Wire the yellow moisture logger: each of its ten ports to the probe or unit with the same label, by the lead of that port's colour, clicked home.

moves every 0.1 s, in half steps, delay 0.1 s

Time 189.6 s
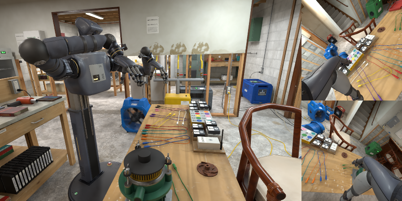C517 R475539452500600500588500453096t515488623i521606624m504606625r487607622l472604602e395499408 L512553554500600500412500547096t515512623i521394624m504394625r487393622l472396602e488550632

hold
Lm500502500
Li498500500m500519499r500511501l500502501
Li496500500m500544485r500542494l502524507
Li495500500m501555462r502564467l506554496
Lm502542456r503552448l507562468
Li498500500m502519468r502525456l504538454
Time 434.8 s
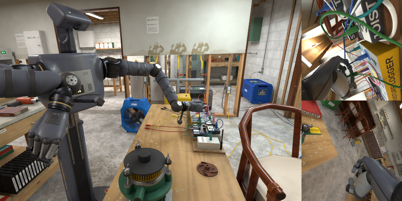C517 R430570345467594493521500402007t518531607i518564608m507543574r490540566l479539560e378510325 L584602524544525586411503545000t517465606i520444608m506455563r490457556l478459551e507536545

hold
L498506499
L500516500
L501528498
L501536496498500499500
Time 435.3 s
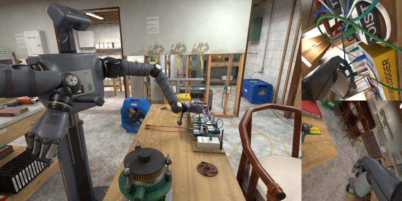C517 R430570345467594493522500402007t518531607i518564608m507543574r490540566l479539560e378510325 L584605524544525586411503545001t517465606i519444608m506455563r490457556l478459551e508538543

L501532496
L501522498t501491496i501510495
L500514500t501492496i501508495
L500510500
L500510500
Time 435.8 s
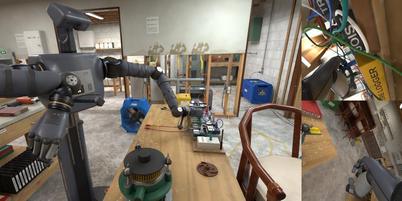C517 R430570345467594493522500402007t518531607i518564608m507543574r490540566l479539560e378510325 L584611524544526586411504545001t517465606i518444608m506455563r490457556l478459551e509541540

L500510500
Li502509495
L498504499t502490495i502510494
Lt502488494i502512493
Lt502487493i502513492
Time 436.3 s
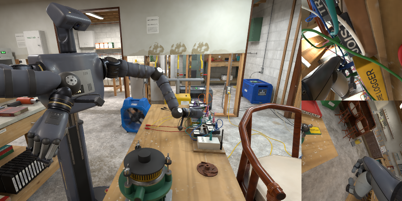C517 R430570345467594493521500402007t518531607i518564608m507543574r490540566l479539560e378510325 L584612523544526586411504545000t517465606i519444608m506455563r490457556l478459551e510541539

Lt503483490i503517489
L497506503t504475483i502523482m500500501l500500501
L494510505t504474481i503525480
L494512505
L495516503m500500499
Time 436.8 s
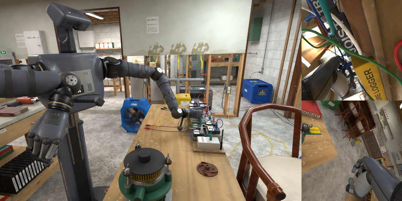C517 R430570345467594493522500402007t518531607i518564608m507543574r490540566l479539560e378510325 L584613524544526586411504545000t516464606i519444608m506455564r490457556l478458551e510542539

L496520501t505474482i506525480
L496524501
L495522503
L495520503
hold
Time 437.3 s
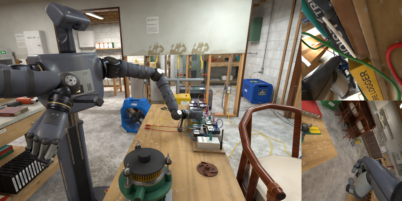C517 R430570345467594493521500402007t518531607i518564608m507543574r490540566l479539560e378510325 L583615524544526586410505544000t516463606i519444608m506455563r490457556l478458551e510543538

L498518501
L498510501
L499502502
L499500502
hold
hold
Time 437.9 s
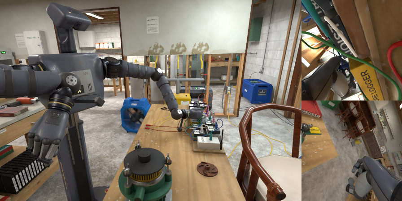C517 R430570345467594493522500402007t518531607i518564608m507543574r490540566l479539560e378510325 L583615524544526586410504544000t516464606i519444608m506455563r490457556l478458551e510543539

hold
L498500499500500500500t504480487i505519486m500501502r500501502l501501501
L497494497t502494496i501505495m500501506r500501503l501501504e502492499
L494484492t501504501i499494499m500501510r500502508l500501505
L487462480500500500500t500506502i499493500r500502507l500501504
L477436471498502501500t499506502i499493500m500500507
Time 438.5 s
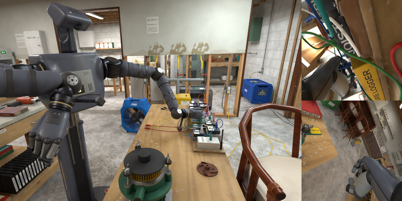C517 R431570345467594493522500402007t518531607i518564608m507543574r490540566l479539560e378510325 L583613523544527586410504544002t518465606i518441607m506456570r490459561l478460556e510542539

L461420470488504505500t500503500i500496500m500500503r500501503l500500502
L446412470478504512500i500499500
L433406466467506520500i500501500
L425402456457510525500l501501502
L430402440454512530500
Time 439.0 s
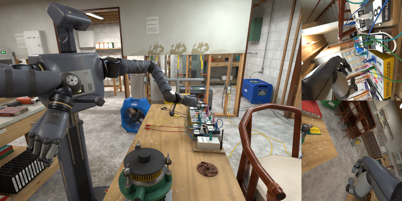C517 R431570345467594493521500402007t518531607i518564608m507543574r490540566l479539560e378510325 L569590513543548576412503548008t518470607i518436608m506456575r490460566l478460558e502531553

L439404428453512532500
L453410418453512532500
L465422413453514534500
L476444410452514536500
L483464408454512537500
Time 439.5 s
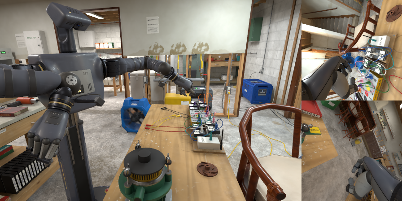C517 R430570345467594493521500402007t518531607i518564608m507543574r490540566l479539560e378510325 L554568490530586540419501558008t518470606i518437608m506456575r490460566l479461560e493524561

L488482405456512537500
L494494405456514537500
Re498500499 L500498406456514537500e530494469
L503500409458512538500
L504500420463510533500
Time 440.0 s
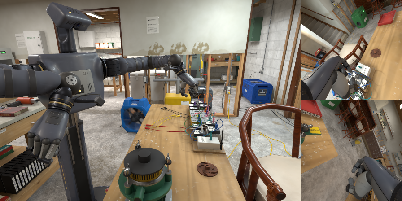C517 R430570345467594493522500402007t518531607i518564608m507543574r490540566l479539560e378510325 L551565462499600499427500568008t518470606i518437608m506456575r490460566l479461560e501523554

L504502437471508527500
L503502461482506518500
L503500482491502508500
hold
hold
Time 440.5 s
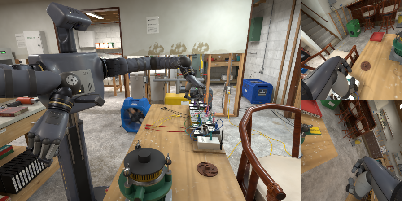C517 R430570345467594493522500402007t518531607i518564608m507543574r490540566l479539560e378510325 L551565449480596481431500572008t518470606i518437608m506456575r490460566l479461560e507523547

hold
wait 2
B500500503
B500500508
B500500514
B500500519
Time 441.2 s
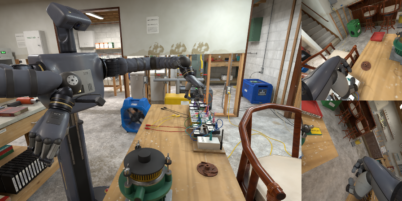C517 R431570346467594492522500403007t518531607i518564608m507543574r490540566l479539560e380510325 L551565451480596481430500571008t518470606i518437608m506456575r490460566l479461560e506524548

B500500525
L499500502 B500500530
B500500535
B500500539
R502500501 B500500544
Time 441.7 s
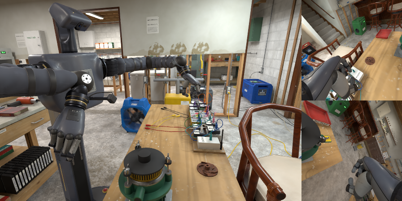C517 R443570350468594489532500405007t518531607i518564608m507543574r490540566l479539560e394510324 L552565467483596479423500564008t518470606i518437608m506456575r490460566l479461560e496524560

L499500502 B500500549
B500500553
B500500557
B500500561
R499500502 B500500565
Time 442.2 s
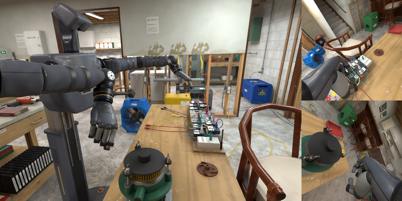C517 R464570362470594483550500413007t518531607i518564608m507543574r490540566l479539560e421510327 L548565498487596476412500548008t518470606i518437608m506456575r490460566l479461560e475524578

L499500502 B500500568
B500500571
B500500574
B500500576
B500500578
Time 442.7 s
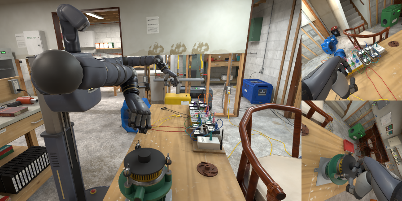C517 R488570385476594476571500430007t518531607i518564608m507543574r490540566l479539560e456510339 L533565538494596473403500523008t518470606i518437608m506456575r490460566l479461560e442524595

B500500580
R500498500 B500500582
B500500583
B500500584
B500500585
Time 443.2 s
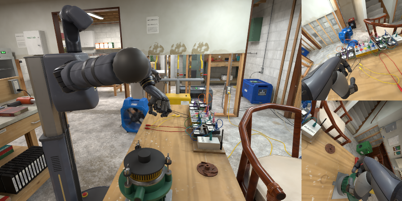C517 R508570418485594470589500455007t518531607i518564608m507543574r490540566l479539560e491510364 L503565577502596473400500491008t518470606i518437608m506456575r490460566l479461560e398524604

B500500585
B500500584
B500500583
B500500582
B500500581
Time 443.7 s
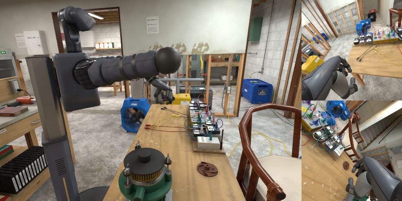C517 R516570457495594466599500486007t518531607i518564608m507543574r490540566l479539560e517510401 L460565606511596475408500460008t518470606i518437608m506456575r490460566l479461560e353524598

B500500579
B500500577
B500500574
B500500572
B500500569
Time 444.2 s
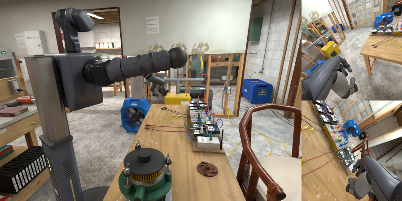C517 R512570494506594466599500516007t518531607i518564608m507543574r490540566l479539560e530510441 L414565619518596479425500434008t518470606i518437608m506456575r490460566l479461560e314524579

B500500565
B500500561
R501500498 B500500557
B500500554
B500500549
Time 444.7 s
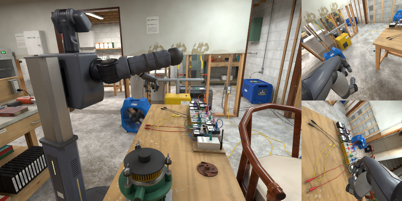C517 R501570522514594469592500540007t518531607i518564608m507543574r490540566l479539560e531510475 L375565620523596484443500418008t518470606i518437608m506456575r490460566l479461560e288524556

L502500499 B500500545
B500500540
B500500535
B500500529
B500500524
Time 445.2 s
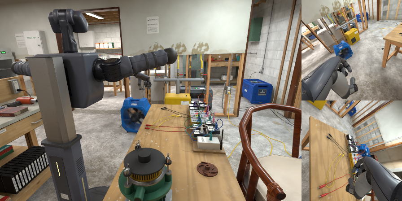C517 R488570540519594472583500556007t518531607i518564608m507543574r490540566l479539560e526510500 L347565614525596489459500409008t518470606i518437608m506456575r490460566l479461560e272524535

R502500499 L502500501 B500500520
B500500515
R501500498 L502498501 B500500509
R501500498
B505500500
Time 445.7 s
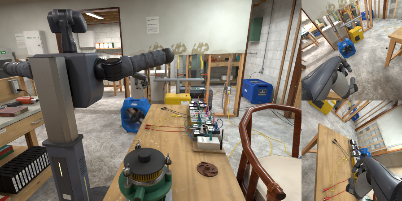C517 R484570545521594473579500561007t518531607i518564608m507543574r490540566l479539560e524510506 L339565611526596490464500407008t518470606i518437608m506456575r490460566l479461560e269524529

B514500499
B524500500
R502504509 L502506509 B533500500
B542500500
B549500500
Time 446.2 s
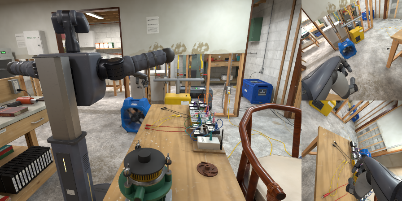C517 R486570554521594473579500561007t518531607i518564608m507543574r490540566l479539560e526510516 L340564620526596491464500407008t518470606i518437608m506456575r490460566l479461560e270524538

B555500500
B560500501
B564500501
B566500501
B567500500
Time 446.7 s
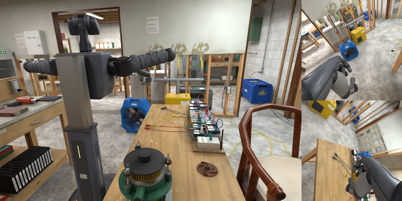C517 R492570585521594473579500561007t518531607i518564608m507543574r490540566l479539560e532510547 L346565651526596490464500407008t518470606i518437608m506456575r490460566l479461560e276524569

B566500501
B564500501
B561500501
B556500500
B549500500
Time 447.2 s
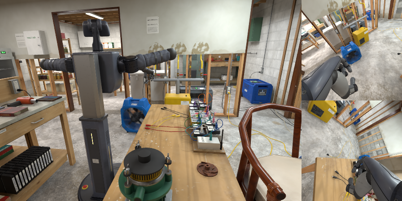C517 R499570622521594473579500561007t518531607i518564608m507543574r490540566l479539560e539510583 L353565687526596490465500407008t518470606i518437608m506456575r490460566l479461560e283524604

B542500500
B534500500
B525500500
B515500500
B506500500
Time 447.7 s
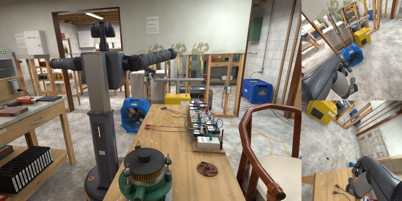C517 R503571643521594473579500561007t518531607i518564608m507543574r490540566l479539560e543510604 L357565708526596490465500407008t518470606i518437608m506456575r490460566l479461560e287524626

B501500494
B500500482
B500500468
R504502501 L505500504 B500500456
L508500502 B500500446
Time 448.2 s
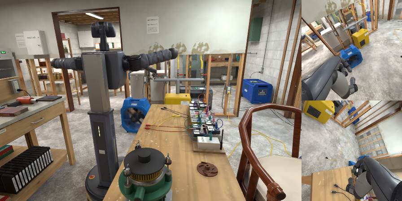C517 R507570639520594472582500557007t518531607i518564608m507543574r490540566l479539560e545510599 L364565712525596489460500408008t518470606i518437608m506456575r490460566l479461560e291524633

R503500497 L504500499500502500500 B500500438
B500500432
L501498498 B500500428
B500500426
R502500501 B500500426
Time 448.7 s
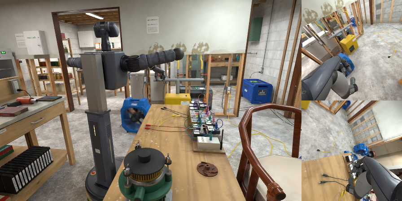C517 R523570614512594468594500535007t518531607i518564608m507543574r490540566l479539560e551510565 L403565719522596483438500421008t518470606i518437608m506456575r490460566l479461560e313524661

B500500429
B500500434
B500500441
B500500450
R498500501 L498500501 B500500461
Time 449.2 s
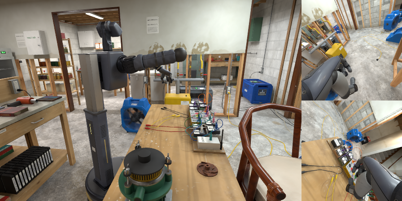C517 R534570583503594466600500510007t518531607i518564608m507543574r490540566l479539560e547510529 L445565716516596478420500440008t518470606i518437608m506456575r490460566l479461560e342524684

B500500474
L496500501 B500500487
R499498504 L495500503500498500500
hold
R499500502
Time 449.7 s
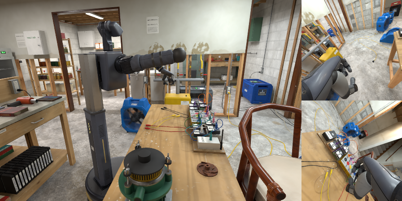C517 R535570573500594466600500501007t518531607i518564608m507543574r490540566l479539560e544510518 L458565713514596477415500447008t518470606i518437608m506456575r490460566l479461560e353524689

hold
L501500498
hold
hold
hold
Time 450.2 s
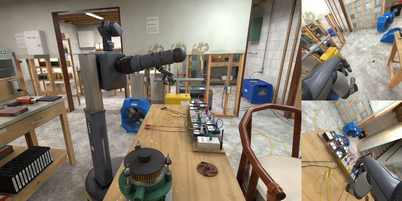C517 R535570573500594466600500501007t518531607i518564608m507543574r490540566l479539560e544510518 L458565713515596477415500447008t518470606i518437608m506456575r490460566l479461560e353524689

R499504504502498501500t500497500i500502500
R496514507504492499500e500494500
R489532516512482501500e496492499
R483550529518474503500
R481568538524466503500
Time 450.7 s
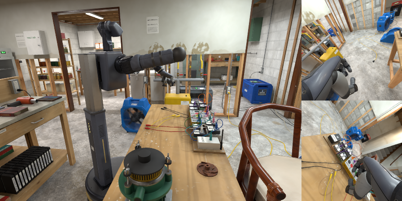C517 R534576576503596472599500511011t518528607i518565608m507543574r490540566l479539560e544510518 L458565713514596477415500447008t518470606i518437608m506456575r490460566l479461560e353524689

R477580543529458506500
R476584547530454511500
R478586548530454511500
R478586548530456513500
R477586550529456517500
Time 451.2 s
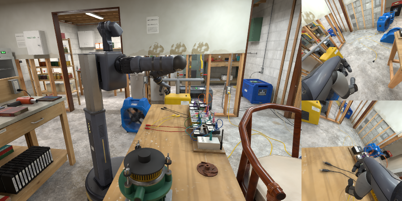C517 R527598590500600499587500549011t518528607i518565608m507543574r490540566l479539560e544522513 L458565713515596477415500447008t518470606i518437608m506456575r490460566l479461560e353524689

R480586548526456518500
R483584545522458519500e498532499
R485574537518466518500
R488562528515474515500
R493540517508484509500
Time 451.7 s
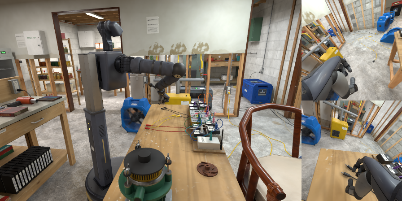C517 R521620603481597515563501578011t518528607i518565608m507543574r490540566l479539560e543533512 L458565713515596477415500447008t518470606i518437608m506456575r490460566l479461560e353523689

R500520508
hold
hold
hold
hold
R502506501
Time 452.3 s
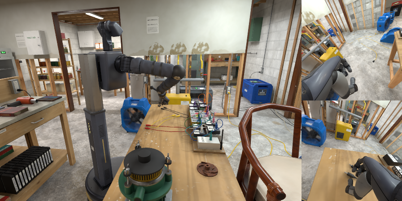C517 R520624604478596516559500580011t518528607i518565608m507543574r490540566l479539560e543536513 L458565713515596477415500447008t518470606i518437608m506456575r490460566l479461560e353523689

R506514502502502501500
R513518506
R516520509500504500500
R512524508500504500500
R507524504
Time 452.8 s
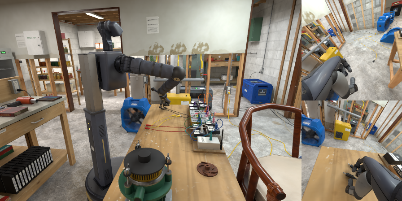C517 R523629606478596517561500579011t518528607i518565608m507543574r490540566l479539560e543539514 L458565713515596477415500447008t518470606i518437608m506456575r490460566l479461560e353523689

R504520501
R499516498
R494512492e499506498
R493512490e499506498
R496512493e498506499
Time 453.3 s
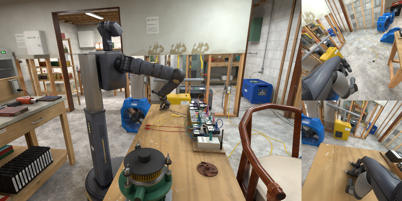C517 R523633605478596517561500579011t518528607i518565608m507543574r490540566l479539560e542542515 L458565713515596477415500447008t518470606i518437608m506456575r490460566l479461560e353524689

R499508498
hold
Rt499500500
hold
Rt499500501
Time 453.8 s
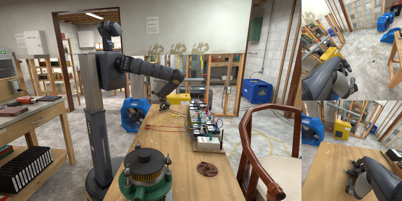C517 R523634605478596517561500579011t518528606i518565608m507543574r490540566l479539560e542543515 L458565713515596477415500447008t518470606i518437608m506456575r490460566l479461560e353523689

Rt499504501i500496500
R500502500i500495500
R500502500t500505500
Rt500503500i501495500
Ri501495500
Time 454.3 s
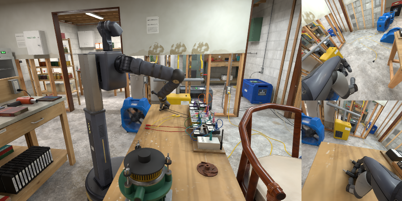C517 R523634605478596517561500579005t518532606i518561608m507543574r490540566l479539560e542543515 L458565713515596477415500447008t518470606i518437608m506456575r490460566l479461560e353523689

Rt500502500i501495500
Rt500500501i499500500
Rt500504498i500496497m500500498r500500499l500500499
Rt501510495i502491494m500500497r500500497l501500497
Rt502514492i503486491m500500497
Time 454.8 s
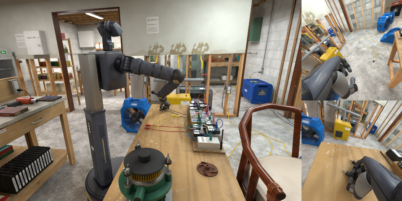C517 R523634605478596517561500579001t518534606i518557607m507543574r490540565l479539559e542543515 L458565713515596477415500447008t518470606i518437608m506456575r490460566l479461560e353523689

Rt501511494i502489494m500500497r500500497
Rt501507497i501492497m500500497r500500497l501500497
Rt501505498i501494498m500500497
Rm500500497r500500497
R500500500m500500497r500500497l500500498
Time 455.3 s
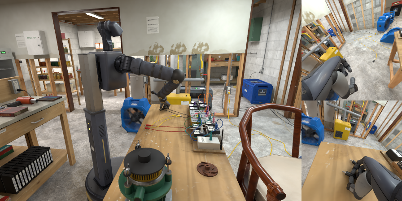C517 R523634605478596517561500579000t518535605i519556607m507543569r490540561l480539555e542543515 L458565713515596477415500447008t518470606i518437608m506456575r490460566l479461560e353523689

Rm500500497l500500498
Rm500500497r500501498
Rm500500497l500501499
R500496500
R501486498m500501498r499501499l500501499
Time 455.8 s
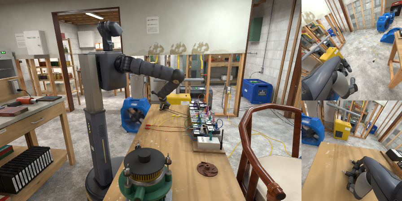C517 R523634605478596517561500579000t518535605i519556608m507544564r491541558l479540553e542543515 L458565713515596477415500447008t518470606i518437608m506456575r490460566l479461560e353523689

R501466488497500495500
R505446476491500489500
R513430454483502479500t500506497i501493496m500501500r500501499l500501499
R524420432476502468500t501508496i502491495
R536414419469502462500t501509495i502490494r500501499l500501499
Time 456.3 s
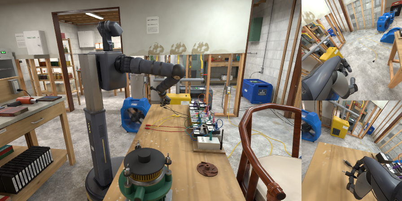C517 R527619594494600506562499578001t518535605i519556607m507545563r490542557l478541551e542532506 L458565713515596477415500447008t518470606i518437608m506456575r490460566l479461560e353523689

R547414416464502458500t501511495i502489494r500501499
R561416420463502456500t502512494i502488493e480472446
R569418426463502456500t502514493i503487492e478488454
R578426433463502456500i503487492e485488466
R584436441463502456500t502515493i503486492e489486480
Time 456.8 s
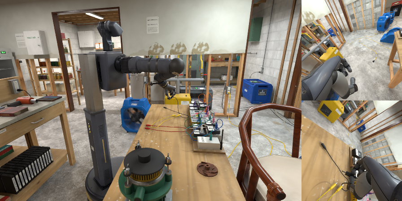C517 R543597574530593477563499577000t518535605i519556607m507545563r490543556l478541551e538525494 L458565713515596477415500447008t518470606i518437608m506456575r490460566l479461560e353524689

R588456448463502454500e497492495
R593478452465504455500
R595496459465502455500
R596510463465502456500e511522520 Le499500502
R595530467465502456500e513536529
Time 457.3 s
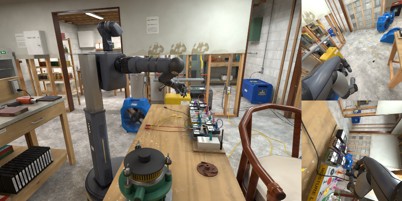C517 R569589559562560450564498577000t518535606i519556608m507545563r490543556l478541551e537524493 L458565713515596477415500447008t518470606i518437608m506456575r490460566l479461560e353524689

R589546472468502460500
R571556479476500468500
R549556487483498479500e509542534
R524540495491500489500e502536515
R507522498e500518506
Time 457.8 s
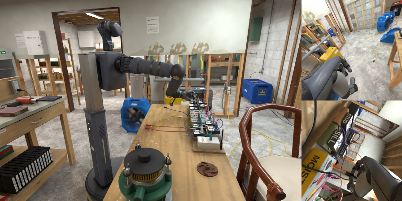C517 R589600553574526438565497576000t518535606i519556608m507545563r490543556l478541551e540534502 L458565713515596477415500447008t518470606i518437608m506456575r490460566l479461560e353523689

R502508499t502513493i503487492e501504504
R501504498t501508496i502491495l500501500
Rt501506497i502493496
hold
Ri501493496
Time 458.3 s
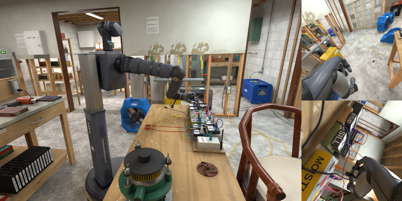C517 R590602553574525438565497576001t518535606i520556608m507545563r490543556l478542551e540536503 L458565713515596477415500447008t518470606i518437608m506456575r490460566l479461560e353523689

hold
hold
hold
hold
hold
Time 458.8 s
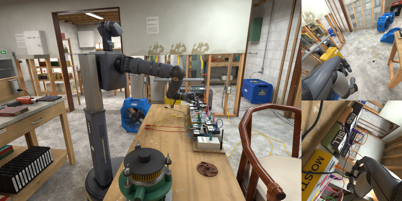C517 R589602553574526438565497576001t518535606i519556608m507545563r490543556l478542551e540536503 L458565713515596477415500447008t518470606i518437608m506456575r490460566l479461560e353523689

hold
hold
hold
hold
hold
